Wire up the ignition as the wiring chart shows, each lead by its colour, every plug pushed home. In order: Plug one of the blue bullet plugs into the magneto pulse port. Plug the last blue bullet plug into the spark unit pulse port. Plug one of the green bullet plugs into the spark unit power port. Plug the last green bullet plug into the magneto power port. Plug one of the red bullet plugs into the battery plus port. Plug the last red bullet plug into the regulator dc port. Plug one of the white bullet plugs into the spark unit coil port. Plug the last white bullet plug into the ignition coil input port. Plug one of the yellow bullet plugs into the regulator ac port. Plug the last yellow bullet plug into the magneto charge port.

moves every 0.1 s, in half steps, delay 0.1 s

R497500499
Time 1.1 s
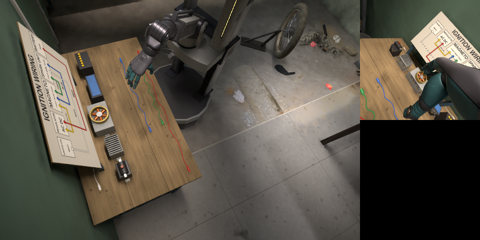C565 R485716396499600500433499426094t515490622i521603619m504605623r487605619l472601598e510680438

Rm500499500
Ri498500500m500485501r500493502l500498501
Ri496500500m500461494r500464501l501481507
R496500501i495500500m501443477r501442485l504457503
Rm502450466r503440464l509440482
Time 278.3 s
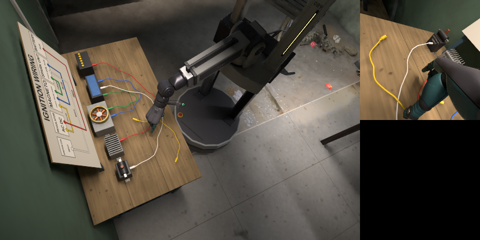C565 R505782370506600504450507414066t515490622i516603619m506536587r492532578l482532571e535726403

R518500457499520498500t500507500i499494502
R522500447499528498500t500510500i500491503
R521500449499534496500t500511500i500490503
R522502451497538497500t500510497i500490497
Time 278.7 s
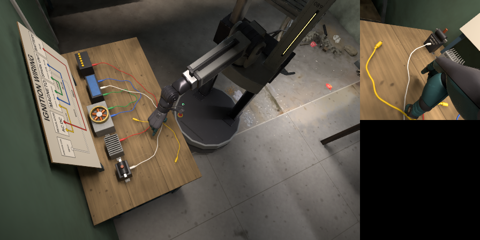C565 R509781362508600502438507422053t515498622i515596621m506536587r492532578l482532571e539725398

R526502451497540497500t500511489i500490491
R530504454497540497500t500510487i500490486
R532504456497538497500t501509489i501490487
R534504461495538498500t501508493i501490492
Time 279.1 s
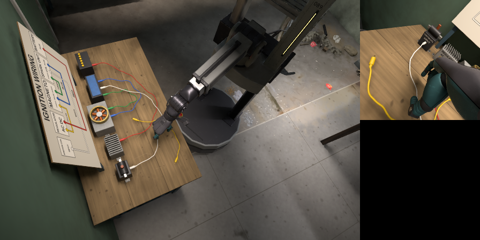C565 R514781353511599497418507442032t515513611i515582611m506536587r492532578l482532571e547725388

R537504462495538498500t502509495i502490497
R535504463496538500500t501510496i501492499
R532504460497538499500t501511498i501491499
R529506459497540497500t501510499i501494499
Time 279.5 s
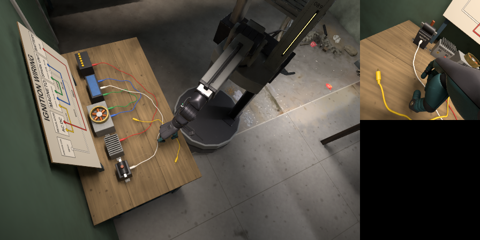C565 R521781345510599491406506466015t517524605i517570606m506536587r492532578l482532571e556726380

R529510457495540498500t500507500i501495499
R527514458496538500500t499497499l501500500
R527518460496538500500t500502497i501492496m500499497r500499497l501499498
R526524462496538500500t500497500i500499500m499500500r500499500l501500500
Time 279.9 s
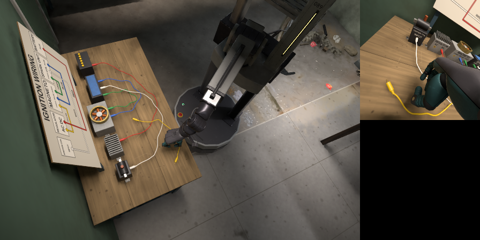C565 R527782337507599485400507494006t517530604i518564605m506536587r492532578l482532570e564728369

R524530463496538500500t501502501m500500501
R523534464496538501500t500501500i500499500m500500501r499500500
R523536465496538501500t501508497i502492496m501499496r500499497l501500497
R522534468498530501500t500501500i500501500m500500501r500501500l500500501
